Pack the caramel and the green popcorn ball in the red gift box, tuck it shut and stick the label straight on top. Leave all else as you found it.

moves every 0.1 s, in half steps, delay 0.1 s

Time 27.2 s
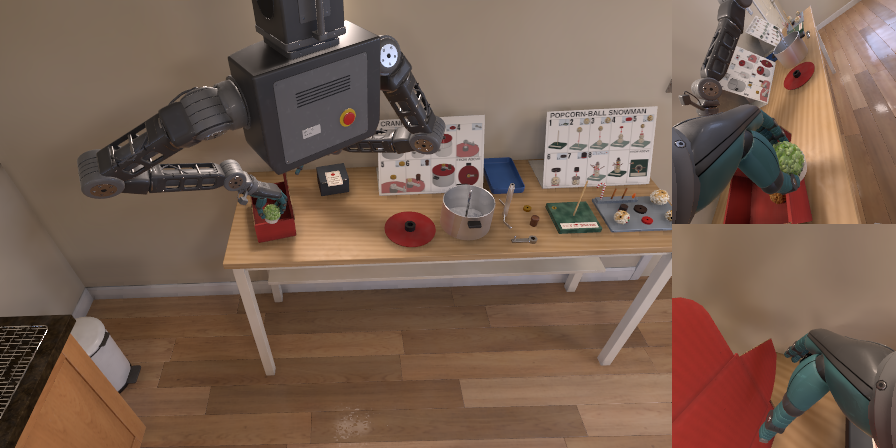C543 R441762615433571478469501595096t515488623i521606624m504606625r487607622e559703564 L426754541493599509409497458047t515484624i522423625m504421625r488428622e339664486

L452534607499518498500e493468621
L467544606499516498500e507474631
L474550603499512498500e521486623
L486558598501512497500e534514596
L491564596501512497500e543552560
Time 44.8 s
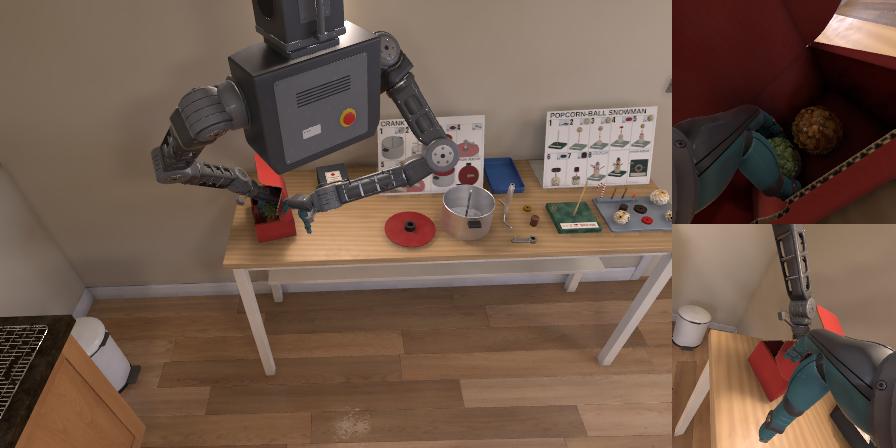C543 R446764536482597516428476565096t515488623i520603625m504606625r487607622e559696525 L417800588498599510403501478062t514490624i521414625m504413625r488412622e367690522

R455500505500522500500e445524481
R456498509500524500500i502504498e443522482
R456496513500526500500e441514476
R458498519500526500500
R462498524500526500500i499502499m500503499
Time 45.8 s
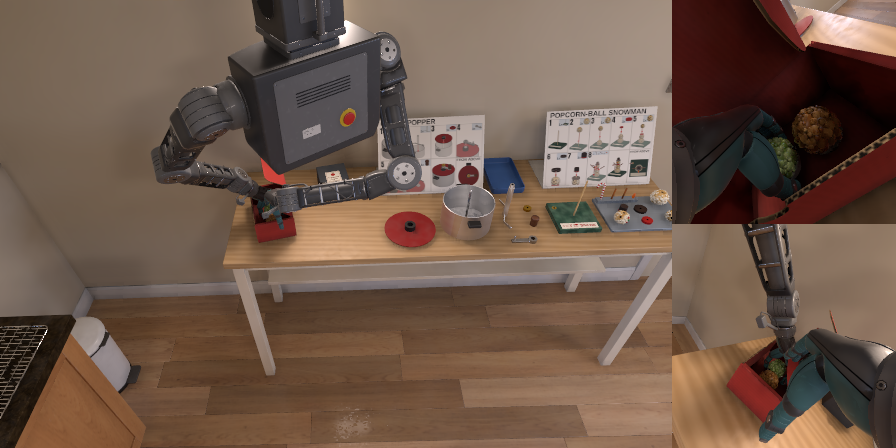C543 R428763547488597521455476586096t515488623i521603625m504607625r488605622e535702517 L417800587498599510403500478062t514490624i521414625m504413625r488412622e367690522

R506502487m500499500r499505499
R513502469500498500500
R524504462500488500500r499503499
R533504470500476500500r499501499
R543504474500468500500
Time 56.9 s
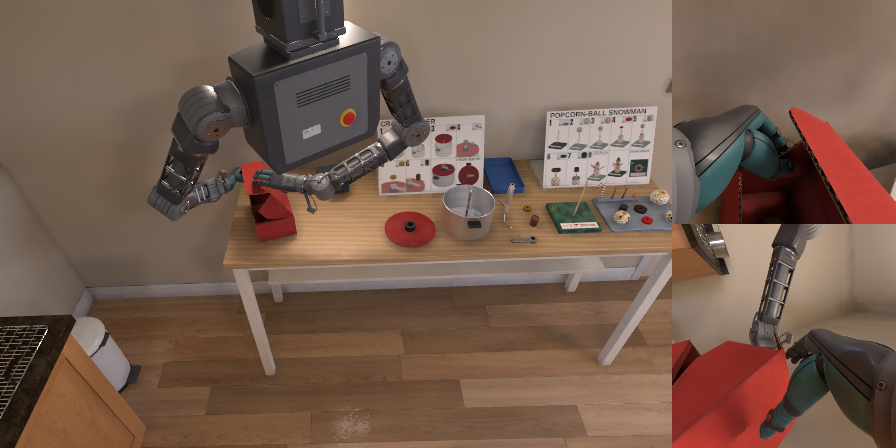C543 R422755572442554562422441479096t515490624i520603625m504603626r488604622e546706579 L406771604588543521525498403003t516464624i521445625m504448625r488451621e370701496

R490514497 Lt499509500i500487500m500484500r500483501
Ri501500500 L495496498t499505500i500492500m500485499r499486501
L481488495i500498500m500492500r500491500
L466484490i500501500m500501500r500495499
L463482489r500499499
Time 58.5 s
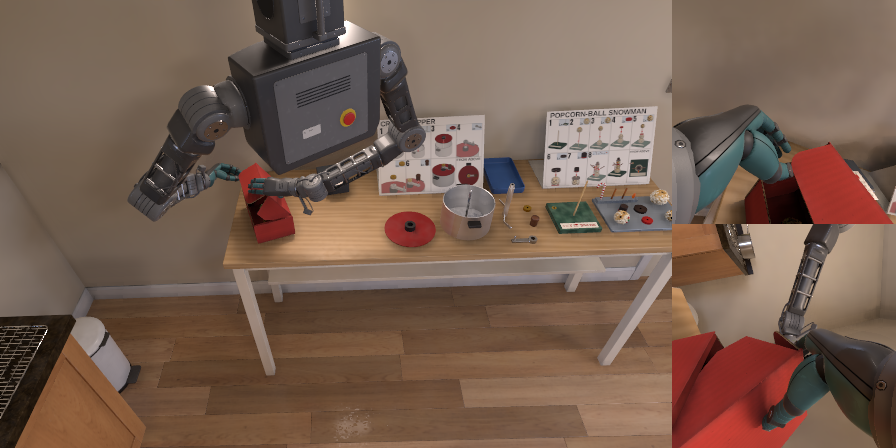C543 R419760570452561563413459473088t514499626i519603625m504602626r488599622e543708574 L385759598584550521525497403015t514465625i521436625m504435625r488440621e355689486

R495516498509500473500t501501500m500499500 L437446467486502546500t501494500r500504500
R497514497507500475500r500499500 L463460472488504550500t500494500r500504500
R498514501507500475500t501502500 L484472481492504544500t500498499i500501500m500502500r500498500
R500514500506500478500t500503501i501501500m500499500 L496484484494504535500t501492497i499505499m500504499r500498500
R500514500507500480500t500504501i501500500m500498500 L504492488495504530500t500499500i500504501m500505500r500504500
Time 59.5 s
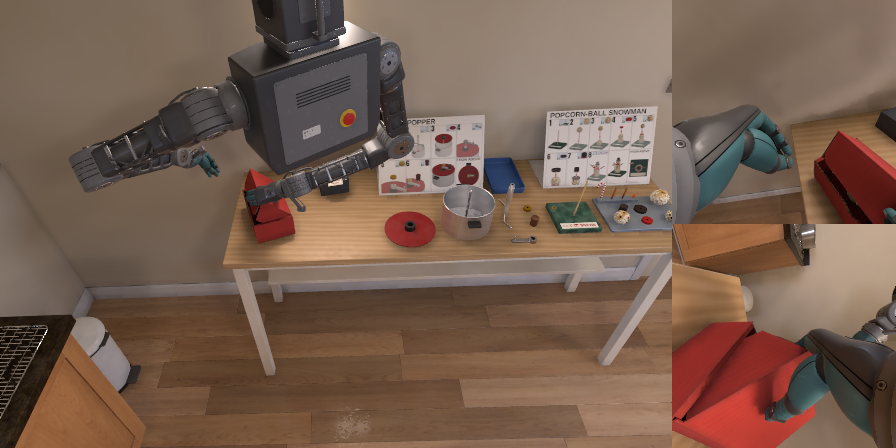C543 R417767569477567571404499470075t515508626i520597627m504597626r488596621e533711572 L374749587534594509519503402000t515457625i521443626m504443625r488448622e340667480

R490516497505500481500t501509499i501493500m500497500 L545522482500508548500i500505500m500505500
R493512499503500486500t501510499i501493500m500497500r500498500 L545522484502506542500t501493497i500505498m500501499
R497508499501500493500t501512499i500492500m500496500r500497500 L538520487502504532500t502485494i499510496m500503498
R497510497503500490500t502514499i500490500m500495500r500496500 L524514490500502517500t502480492i499512495m500504498
R492514497504500483500t503515498i500490500m500495500r500495500 Lt501489496i499508497m500502499
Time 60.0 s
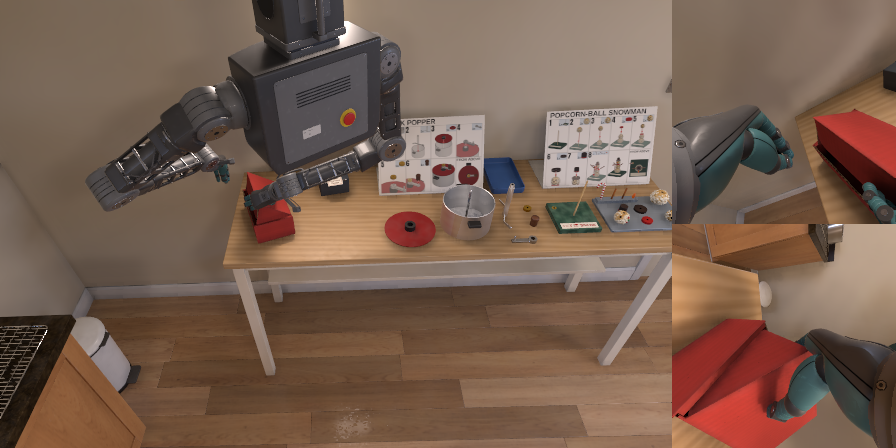C543 R416770569486566574405513471066t514511625i520592626m504592626r488592621e527713571 L384754583500600508512508401000t515455624i521447626m504448625r488449622e346677479

R487520494506500478500t504517497i501489499m500494499r500495500 L499500498499500503500t501498499i499504499m499500500
R487522494508500477500t504517497i500488499m500493499r500494500e454502493 Li499503499m500499500
R490516496504500490500t504512498m500494499r500493500 Lt501498499m500501500
R492506497497500508500t504506499i500496500m500498500r500495500 Lm501500500
R495500498492500518500t502503500i500500501m500501500r500501500 Li500503499
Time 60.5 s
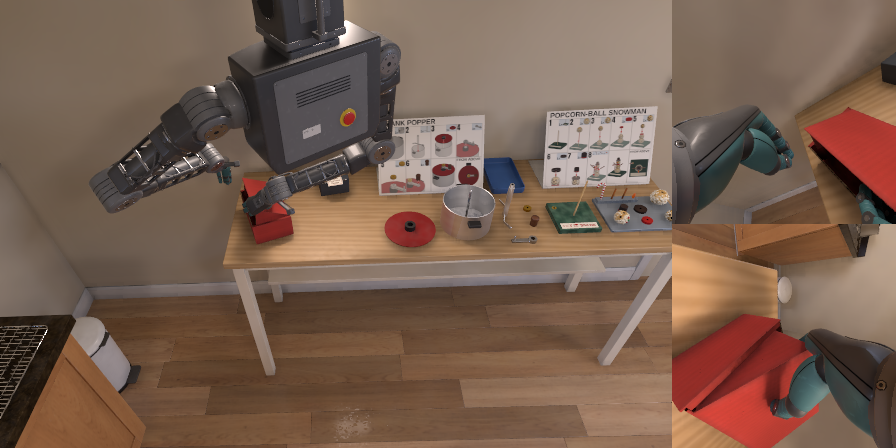C543 R413774568496564577408528472053t512516624i520583625m504584625r488584621e519713569 L384754583498600508512508401000t514456624i521447626m504448625r488449622e346677479

R493500499493500520500t501502500i500502500r500503500
R490502497493500520500t502501501i500503500m500503500r500505500
R491502499493500520500m500502500
R491502499492498523500t504502500i500502500m500504500r500505500
R492504501493498525500t505497500i500504500m500506500r500506500
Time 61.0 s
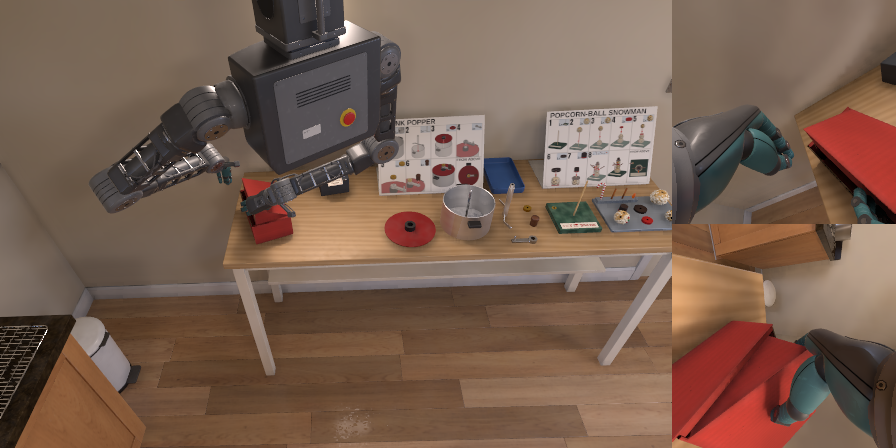C543 R411774567486566573405511471067t508507624i521590626m504588625r488588622e523713569 L384755583499600508512508401000t514456624i522447626m505447625r488449622e346677479

R492504501493500525500t507488500i500510500m500514500r500511500
R494506500493500525500t509493501m500506500r500501500
R496506500492500523500t510487500i500507499m500506500r500505500
R498508501491500521500t511491500i500500499m500499500
R501510502493500520500t511491499i500499500
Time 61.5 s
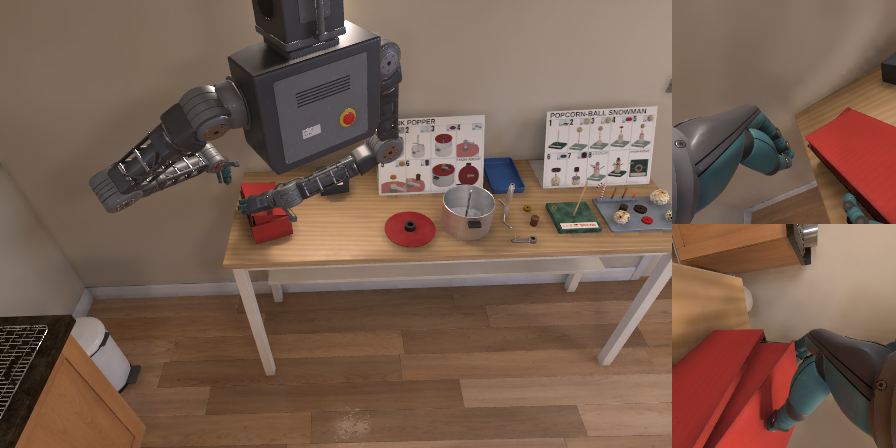C543 R409775566472567569405490471089t511496624i521601625m504600625r488597622e526713569 L384754583499600508512508401000t514456624i522447626m505447625r488449622e346677479

R503512501494500517500t510494499m500499500
R504512500496500512500t509496499
R504512500497498508500t510497500i500499500 Li500502499
R504514500498498505500t510499500
R503516501498500505500
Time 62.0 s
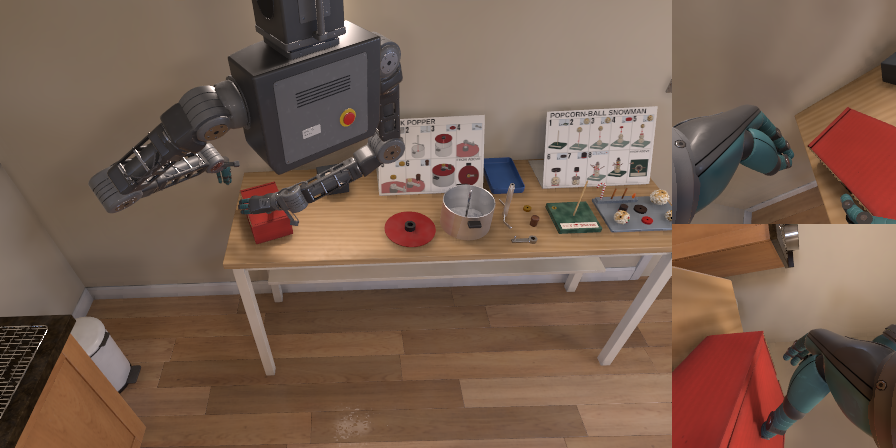C543 R408776566465565567407480471093t513490624i521599625m504599625r488599622e527713569 L384754583499600508512508401000t514456624i522447626m505447625r488449622e346677479

R503516503t511501501 Lt500497499
Rt514503501
Rt516504501
R505510507t517504501
Rt518505501
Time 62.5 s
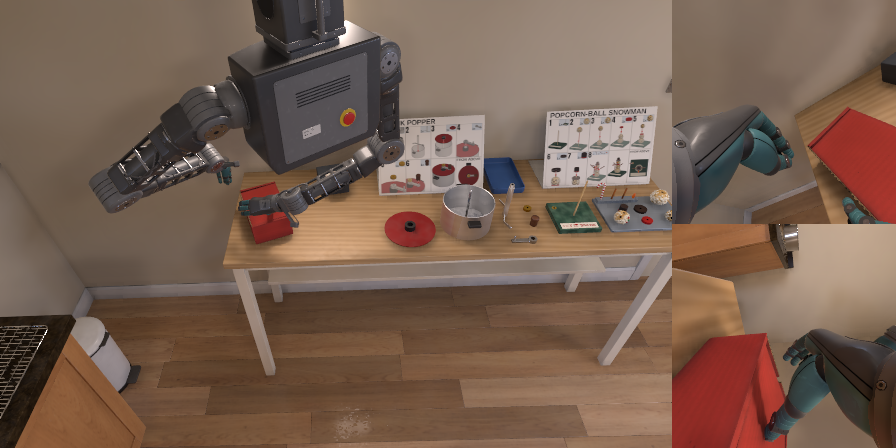C543 R408777566465565568406480471093t509491623i521598625m504599625r488599622e527713568 L384755583499600508512508401000t514456624i522447626m505447625r488449622e346677479

Rt519506502
Rt517508502i500497500m500497500r500498500 Li499503499
R502494506t508516502i500488500m500488500r500488500
R502474506t506515501i500488500m500488500
R511462506497506510500t503514501i500488500m500488500r500489500
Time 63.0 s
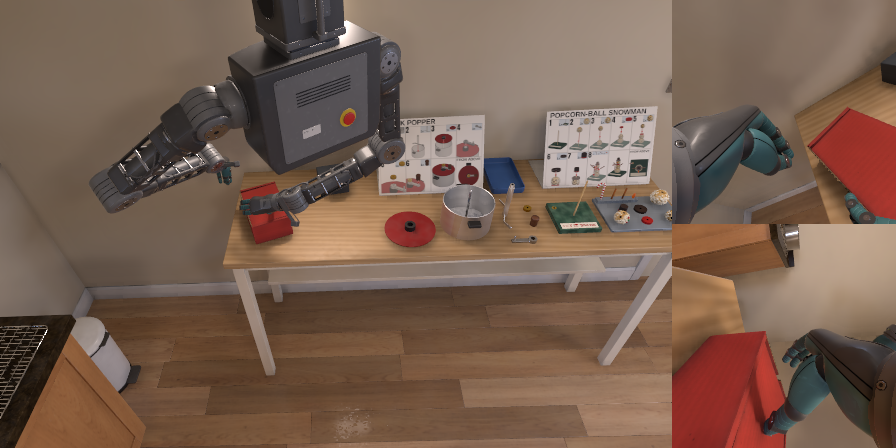C543 R409775567466566567406480472071t516503625i521588625m504589625r488590622e528713569 L384755583499600508512508401000t514456624i521447626m505447625r488449622e346677479

R526462511499516513500t499511500i500488500m500488500r500488500 Li500503499
R549474521499528520500t499512500i500488500m500488500r500488500
R570484530501540525500t500511500i500488500m500488500r500488500e541494484
R588494536502550532500t500510500i500495500m500495500r500493500
R598502540504556537500t500508500i500495500m500495500r500495500
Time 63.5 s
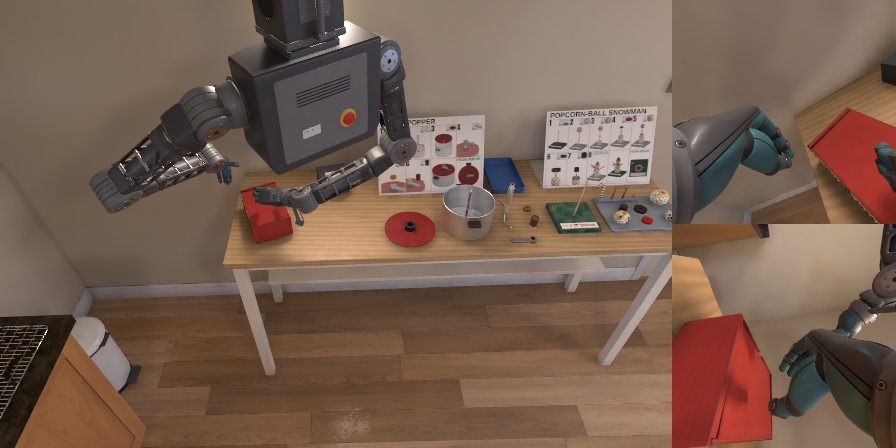C543 R424769573475560576408462500038t515519625i521572625m504572625r488573622e538711565 L384754583499600508512508401000t514456624i522447626m505447625r488449622e346677479

R602508545505560539500t500501500m500499500r500496500
R604510545505560539500t500500499i500498500m500499500r500498500
R602512545505560539500t500505499i500497500m500499500r500498500
R603514547503558540500t500501500i500499500
R602516550503558540500t500504499i500497499m500498499
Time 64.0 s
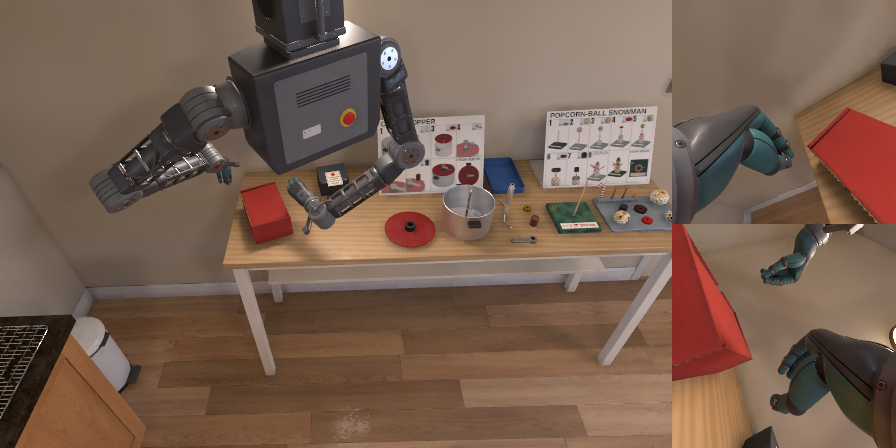C543 R452771586498553585439432541030t515525624i521568625m504570625r488569622e542711556 L384754583499600508512508401000t514456624i522447626m505447625r488449622e346677479

R600520550503558540500t500500501i500501500m500499500 Lt501497499
R591522550503554535500
R578522549502546532500
R559522545501534523500
R539522538501522514500
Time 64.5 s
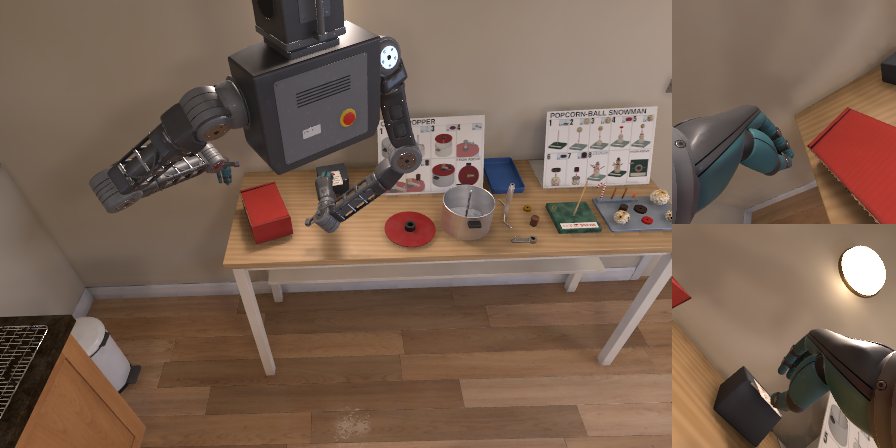C543 R475777598518554582484419557030t515524625i521569625m504569625r488569622e539711552 L384754583499600508512508401000t515456624i522447626m505447625r488449622e346677479

R519514527501512508500
R507506512
R501502502500502500500
hold
hold
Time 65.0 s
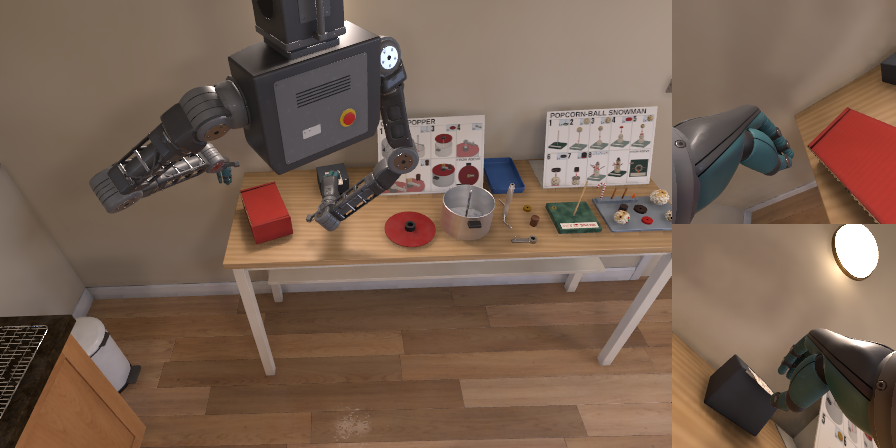C543 R478779602520554582490418557030t515525625i521569625m504569625r488569622e538712552 L384754583499600508512508401000t515456624i522447626m505447625r488449622e346677479

R501508514
R506522530500504500500t500504499i500497500m500498500r500497500
R507528540t500507499i500495500m500495500r500495500
R508526536i500495500r500495500
R508516525t500504500i500494500m500495500r500495500
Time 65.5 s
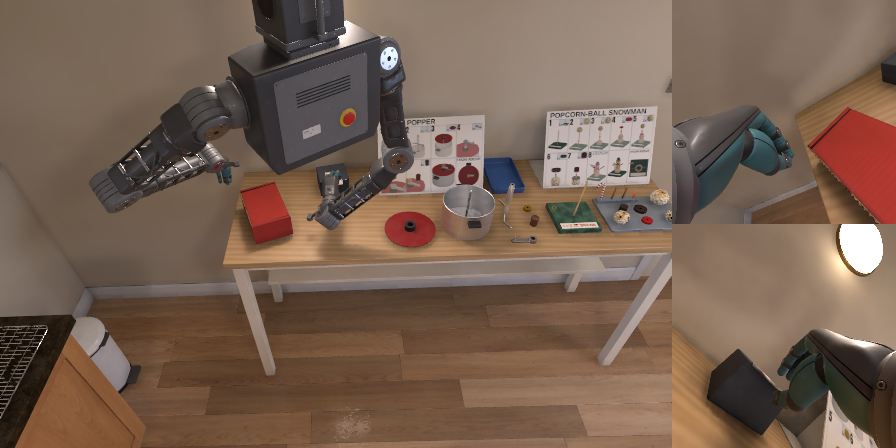C543 R480784609522554581491418557020t515530624i521564626m504565625r488565622e534713555 L384754583499600508512508401000t515456624i522447626m505447625r488449622e346677479

Rt500503500i500495500m500495500r500495500
Ri500494500m500495500r500495500
R500500500t500503500i500494500m500495500r500494500
Rt500503500i500494500m500495500r500494500
Rt500504500i500499499m500495500r500494500
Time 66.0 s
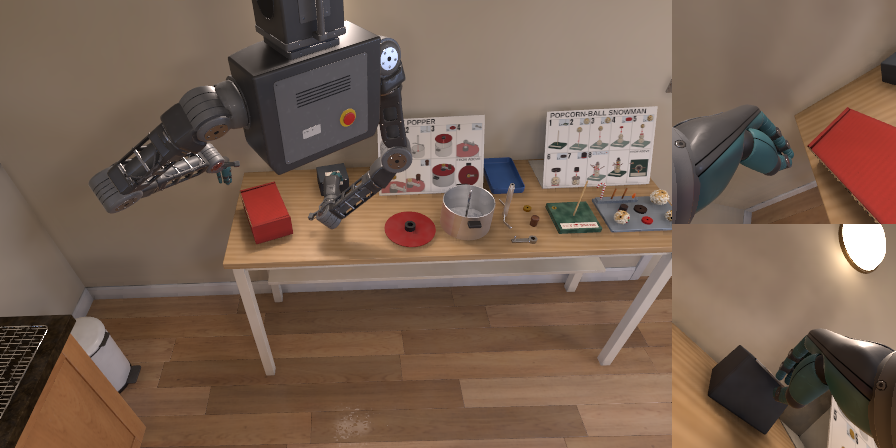C543 R480785610522554581491418557009t515534624i521557626m504558625r488556622e534713556 L384754583499600508512508401000t515456624i522447626m505447625r488449622e346677479

Rt500504500i500500499m500495500r500494500
Rt500504500m500495500
Rt500504500m500496500
Rt500502499i500498499m500499499
Rt500507498i500496499m500498498
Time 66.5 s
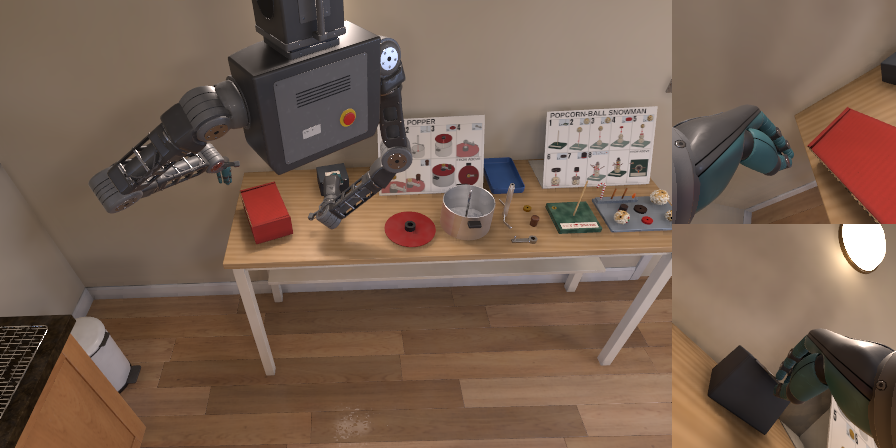C543 R480785610522554581491418557004t515537625i521558625m504554626r488551622e534713555 L384754583499600508512508401000t515456624i522447626m505447625r488449622e346677479

Rt501510496i500494498m500496497
Ri500494498
Ri499493498m501494498r500499500
Ri499493498
R501490497t501506498 L507504495499494498500
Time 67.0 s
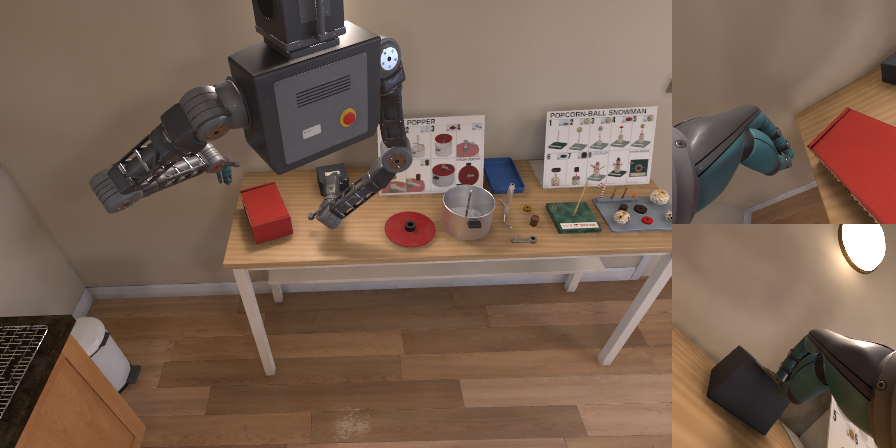C543 R480784610522554582491418556000t515541623i521556625m504554626r488550622e534713555 L384754583499600508512508401000t515456624i522447626m505447625r488449622e346677479

R501474491 L516508487498488494500
R501462482r500498499 L529514475496482491500
R502454473 L533518470493476488500
R504448479t500503499i500498499m500499499 L532518472493476488500
R503446480e538488502 L526514479496482491500
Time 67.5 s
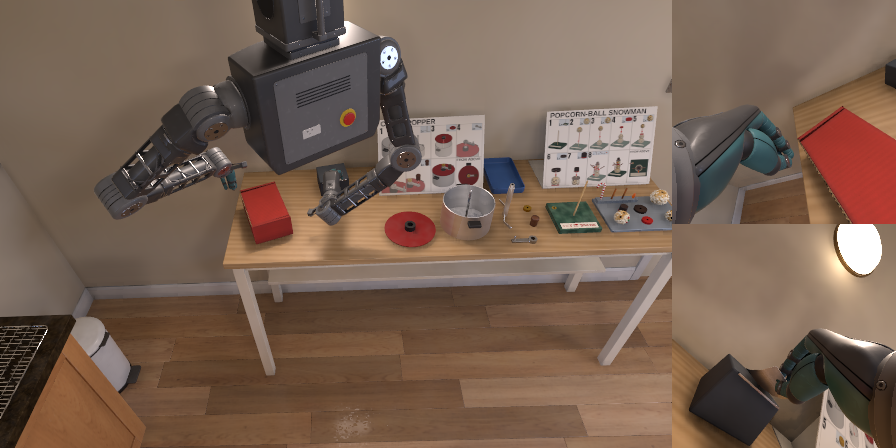C543 R481774606522554581491418557000t516541623i521554624m505552625r488548621e543710554 L391758577506600504529502404000t515456624i522447626m505447625r488449622e350682477

R501446480502496499500 L514508488499488496500
R498446484500492500500m500498499 L505502496
R488450487500478500500i500497499
R474456484499462503500
R467466481499450503500
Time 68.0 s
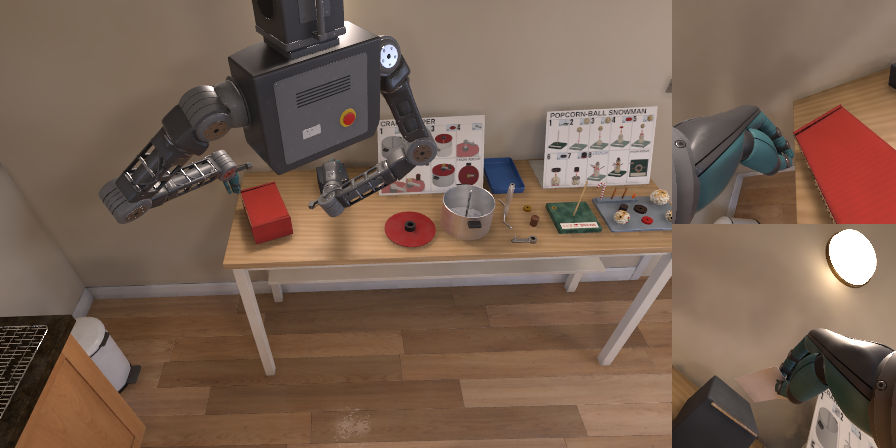C543 R477760601508555583483419556000t516541623i521554624m504552625r488548621e555706558 L393759575508600504534501406000t515456624i522447626m505447625r488449622e351683476

R460474480499444503500t500505499i500496499m500497499
R454480482499442503500
R448484484501442502500t500506498
R443490482501444502500i499495498m500496498
R439494481501444502500t500506498
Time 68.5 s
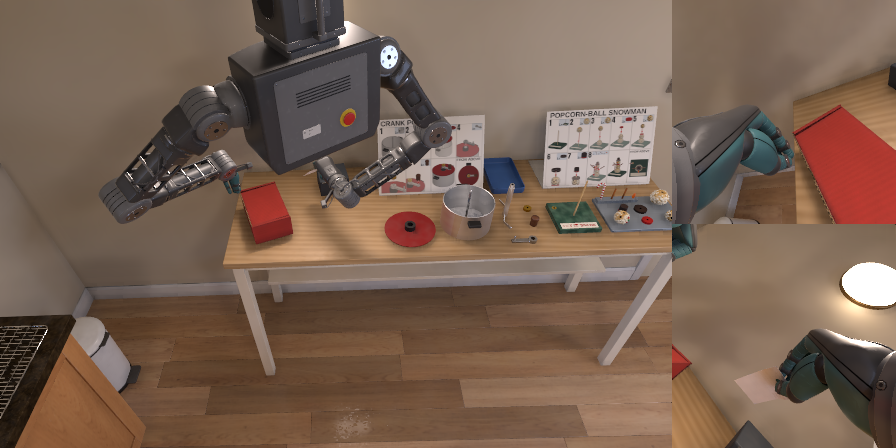C543 R463755596465555576458419540000t516542623i521554625m504552625r488548621e564699571 L393759575508600504534501406000t515456624i522447626m505447625r488449622e351683476

R435498483500442500500
R431502484500442500500i500495498
R426504482502442499500
R419508481501442497500 L500500500
R415510482501442497500
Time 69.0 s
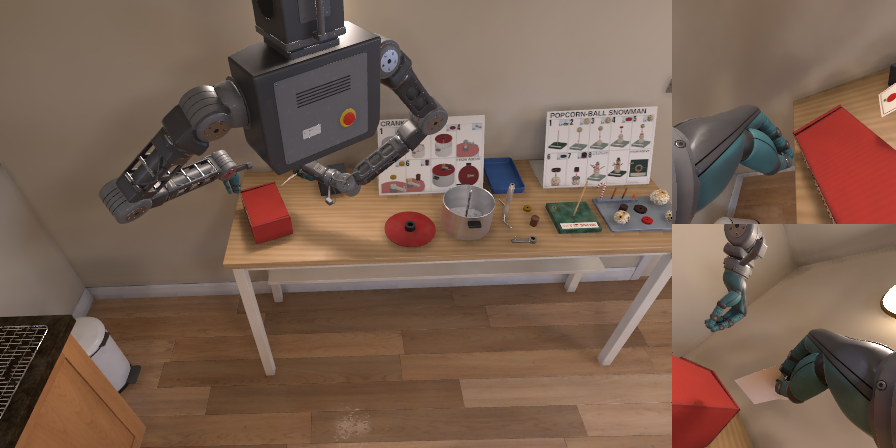C543 R443755589432555549443419512000t515541623i521554625m504552625r488548621e560696586 L393759575508600504534501406000t515456624i522447626m505447625r488449622e351683476

R409512483501442497500
R407514483501446497500
R408514485501450497500
R425514489499458498500
R444510494499468498500
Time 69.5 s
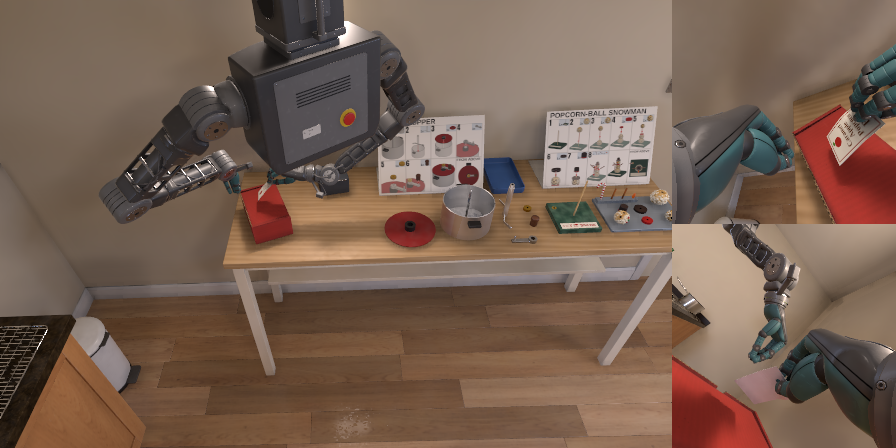C543 R420759583418556514443420484000t515541623i521554625m504552625r488548621e541697601 L393759575508600504534501406000t515456624i522447626m505447625r488449622e351683476

R468506496499482498500
Rt500503499i500497499m500498499
hold
R498500501
hold
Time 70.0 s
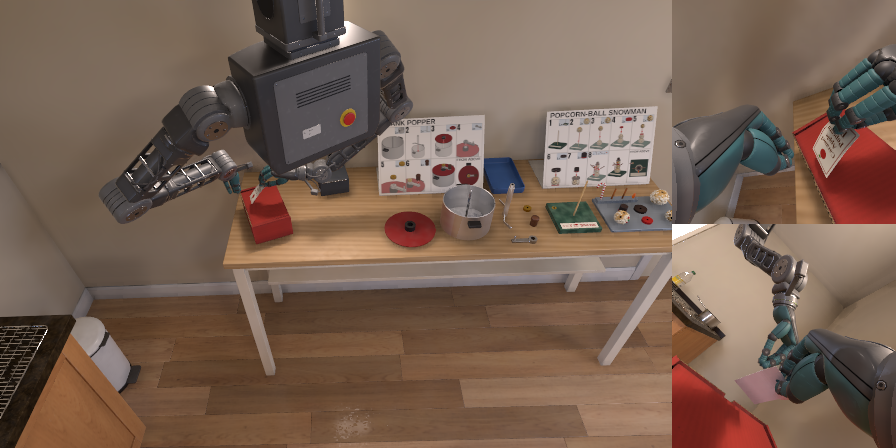C543 R416760583418557507443420479000t515541623i521554625m504552625r488548621e536696604 L393759575508600504534501406000t515456624i522447626m505447625r488449622e351683476

hold
R500508496507496501500
R499524492516492507500
R499534492518492508500 L515510505499500498500
R500538496513494506500 L534522510
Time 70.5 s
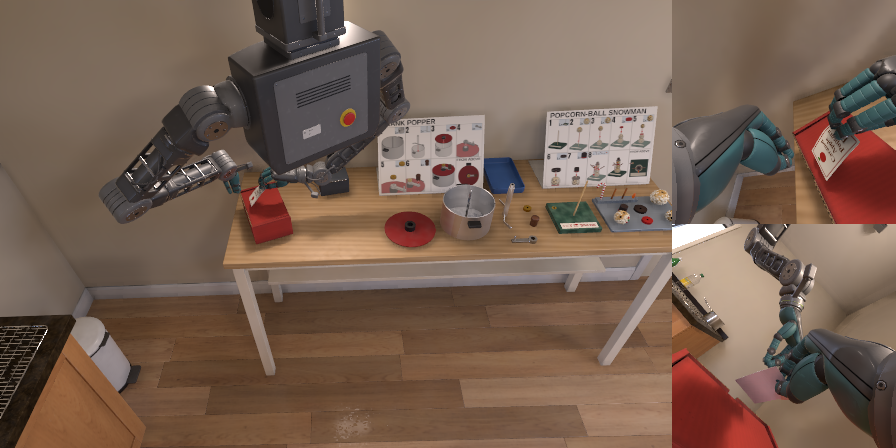C543 R415764581415553508448420470000t515541623i521554625m504552625r488548621e532698604 L394760575508600504534501406000t515456624i522447626m505447625r488449622e352684476

R510538503507496501500 L548538513497500499500
R517534504 L551548514
R520532507 L541554512e530534527
R517532506 L529554508
R510524503 L513548506
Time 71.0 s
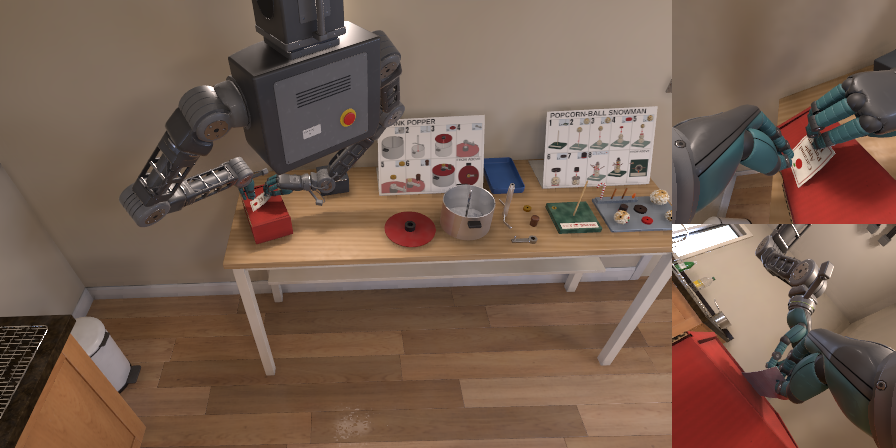C543 R419774582415552508449421467000t515541623i521554625m504552625r488548621e528700602 L405772578509600502534499406000t515456624i522447626m505447625r488449622e360694483

L507542501
L501526502
L498510501
hold
hold
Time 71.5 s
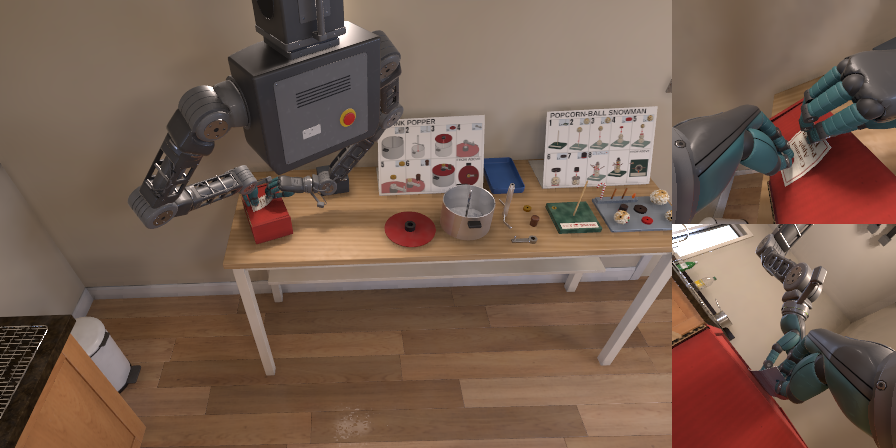C543 R419775582415552508449421467000t515541623i521554625m504552625r488548621e528700601 L406778579509600502534499406000t515456624i522447626m505447625r488449622e363696484

hold
L500504500
L503510501
L503514501
L504516499
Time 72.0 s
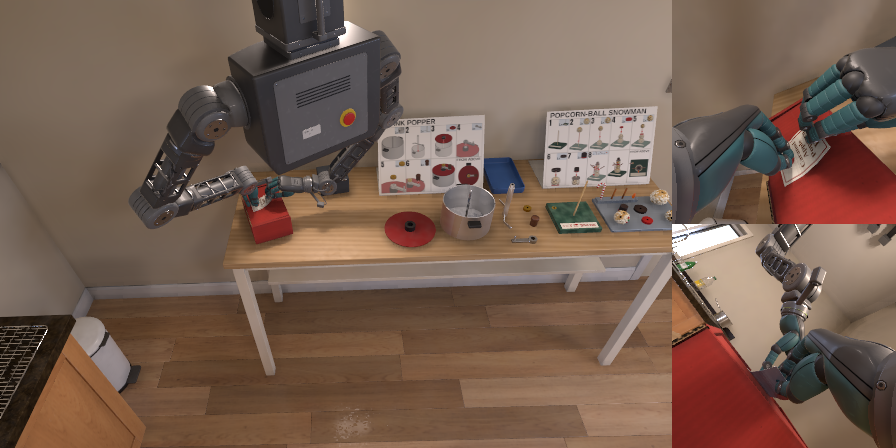C543 R419775582415552508449421467000t515541623i521554625m504552625r488548621e528700601 L406779579509600503534500406000t514457624i522448625m505447625r488449622e363696484

Lt501491497i499505498m500502499
Lt502483493i499509496m500504498
Lt504478491i498512495m500505498
hold
Lt504480492
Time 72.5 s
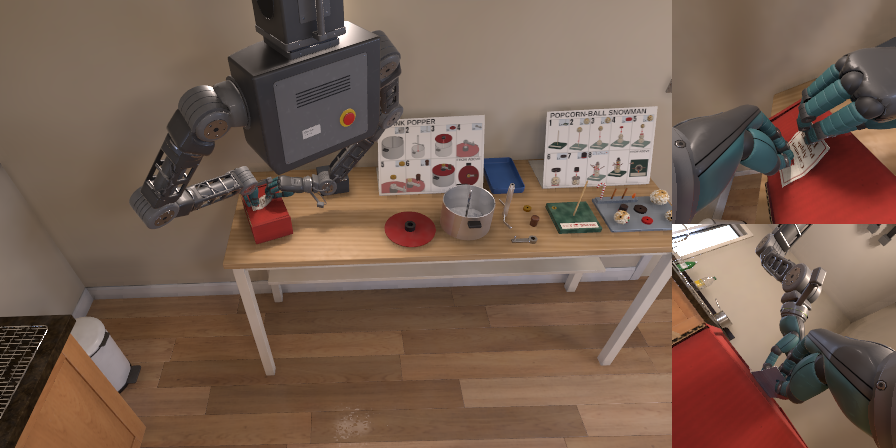C543 R419775582415552508449421467000t515541623i521554625m504552625r488548621e528700601 L407779580509600503534500406000t513454623i520449625m504448624r488449622e364697484

hold
Li500512495
Rt500501500i500498500m500499500
R500498500t500499500i500501500m500501500 L500514494
R499496498t500497500i500503500m500503500r500503500
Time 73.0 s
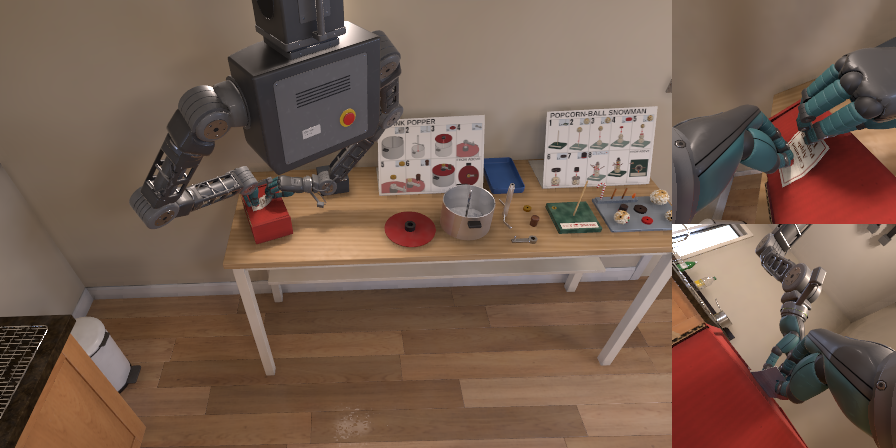C543 R419775582415552508449421467000t515540624i521554625m504552625r488548621e528700601 L406779579509600503534500406000t513454623i521449625m504448624r488449622e364697484

R499496498t500495500i500505500m500505500r500505500
Rt500491500i500507500m500509500r500514501
Rt500490501m500508500r500511500
R504500500t499491501r500509500
R507500501t499493501i500502501
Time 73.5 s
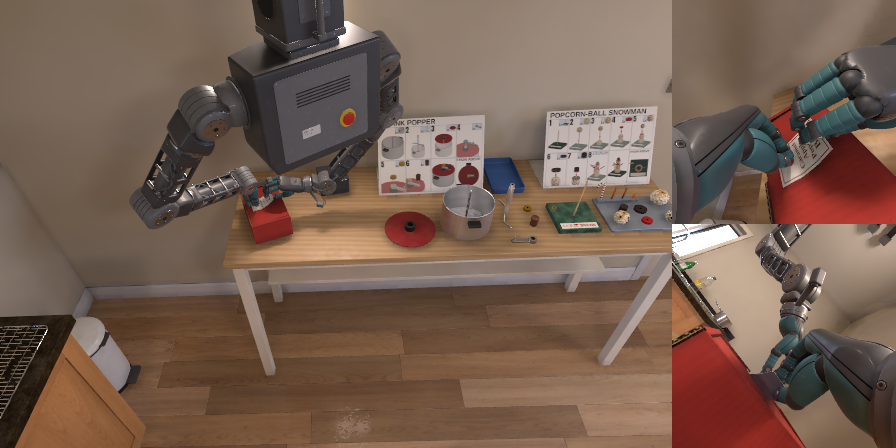C543 R419774582415552508449421467017t516530624i521561625m504562625r488561621e528700602 L406779579509600503534500406000t513454623i521449625m504448624r488449622e364697484

R508500503t498496500
R510500504
R513500506t497499500
R513500506t496500500
R512500504t496501500
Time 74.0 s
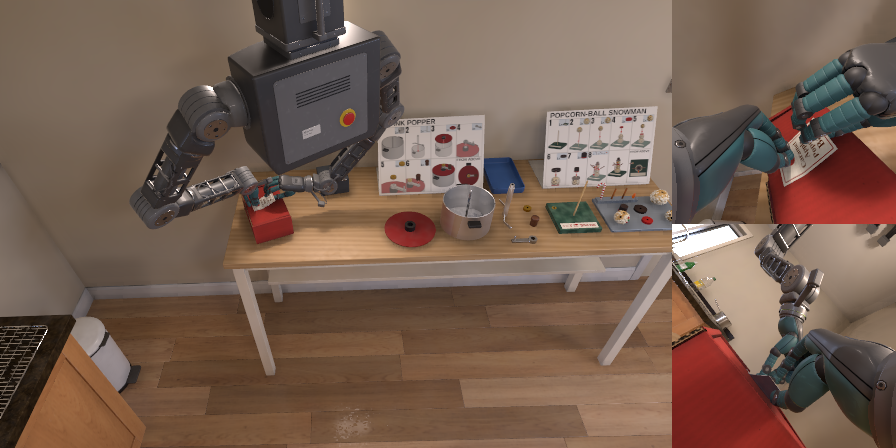C543 R420774583415552508449421467021t517527625i521563626m504563625r488563621e529700602 L407779580509600503534500406000t513454623i521449625m504448624r488449622e364697484

R512500504t496502500 L500516494
R513500506
R513500506t496502500
R513500506t496501499
R514500503t496501499
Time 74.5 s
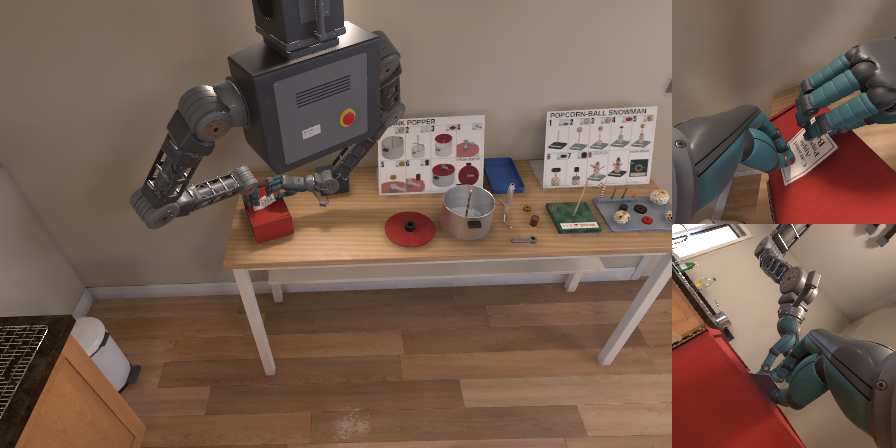C543 R422774583415552508449421467018t516529625i521562626m504563625r488563621e530699602 L407779580509600503534500406000t513454623i521449625m504448624r488449622e364697484

R512500504
hold
hold
hold
R510500503t498500500
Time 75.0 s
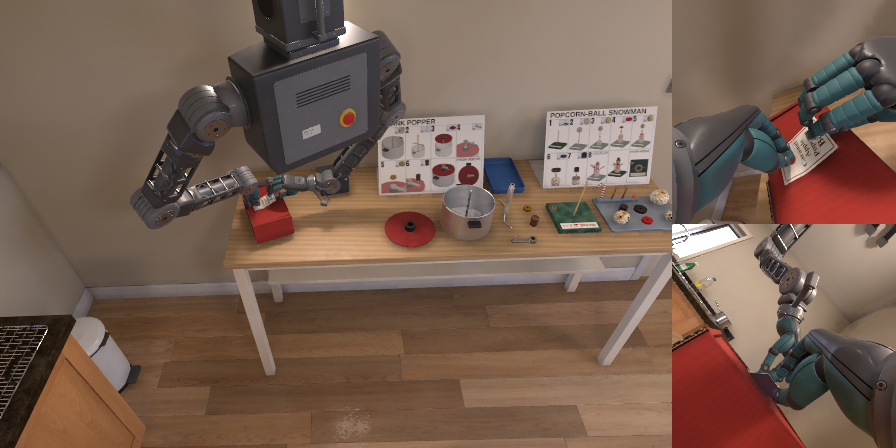C543 R423774584415552508449421467018t513530624i521562626m504563625r488563621e531699603 L407779580509600503534500406000t513454623i521449625m504448624r488449622e364697484

R509500501t501501500
R506500500t502501500
R506500500t502501500
R507500501
hold
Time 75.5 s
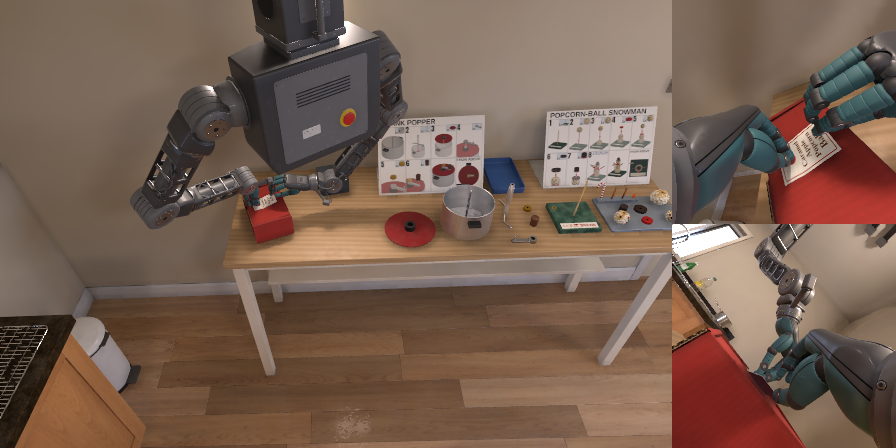C543 R425774584415552508449421467017t515531624i521562626m504563625r488563621e532698603 L407779580509600503534500406000t513454623i521449625m504448624r488449622e364697484

R504500500
R504500500
R504500500
hold
hold
hold
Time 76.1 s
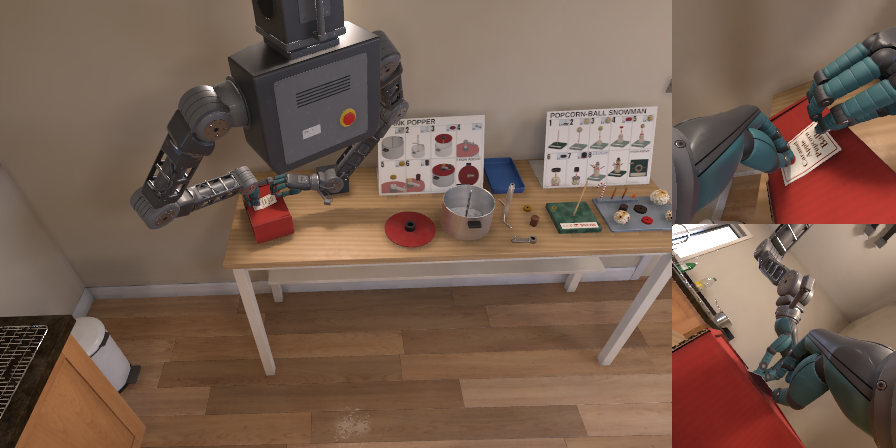C543 R425774585415552508449421467017t515531624i521562626m504563625r488563621e533698603 L407779580509600503534500406000t513454623i521449625m504448624r488449622e364697484

R520496507
R540490514
R555480519
R555466519
R556448521
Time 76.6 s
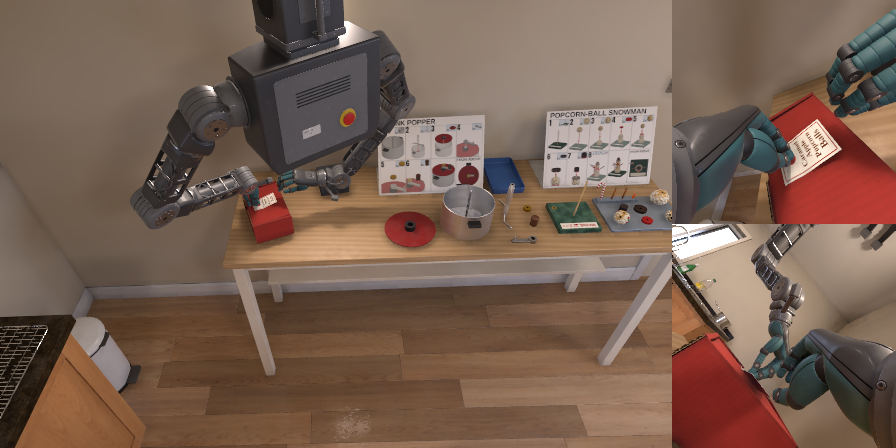C543 R436770588415552508448421467017t515531624i521562626m504563625r488563621e542692607 L407779580509600503534500406000t513454623i521449625m504448624r488449622e364697484

R551438519
R540438514
R527446509
R514468503
R504490500
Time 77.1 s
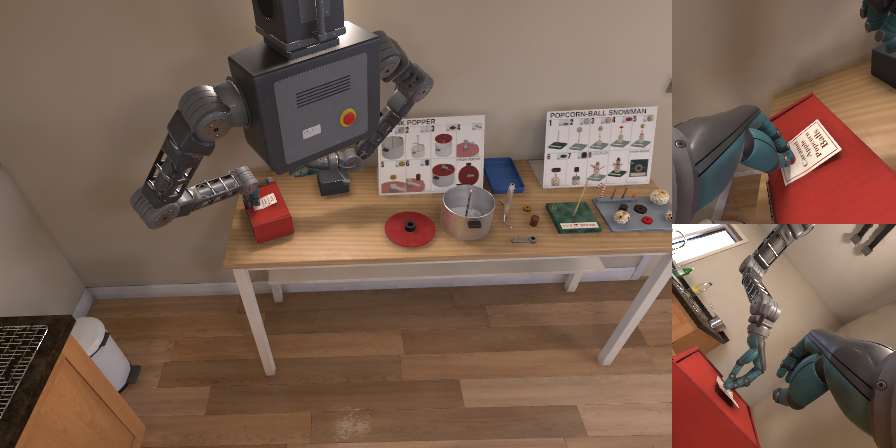C543 R445755592415552509448421467017t515531624i521562626m504563625r488563621e554681611 L407779580509600503534500406000t513454623i521449625m504448624r488449622e364697484

hold
hold
L502514495
L510512498
L519510503
L528508506
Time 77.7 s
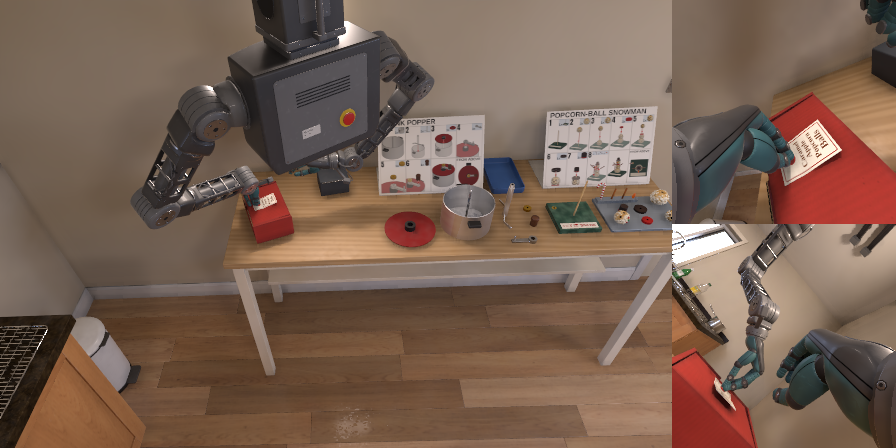C543 R445755592415552508449421467017t515531624i521562626m504563625r488563621e554681611 L408779580508600503534500406000t513454623i521449625m504448625r488449622e365698485

L531508507
L526506507
L524506506
L526506507
L525506507
